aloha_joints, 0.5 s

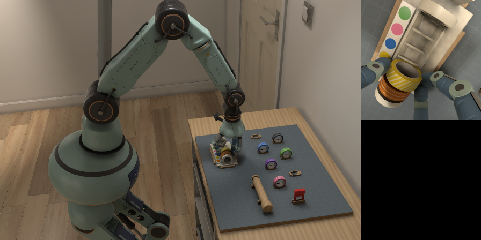R joints -11 28 115 -3 28 -1, 407 86 56, 0 1 -100, 97 24 0, 27, tips 0 -50 147, 7 4 147, -6 4 146. Torso joints 239. Base. Camera 416 -1188 1041, -13 83 -55, 99 12 -6
[-0.190, 0.488, 2.013, -0.048, 0.482, -0.015, 0.19, 0.000, -0.050, 0.147, 0.007, 0.004, 0.147, -0.006, 0.004, 0.146, 0.239, 0.000, 0.000, 0.000]

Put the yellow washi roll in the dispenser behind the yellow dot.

[-0.190, 0.491, 2.014, -0.049, 0.478, -0.015, 0.22, 0.000, -0.056, 0.147, 0.007, 0.004, 0.146, -0.007, 0.004, 0.147, 0.239, 0.000, 0.000, 0.000]
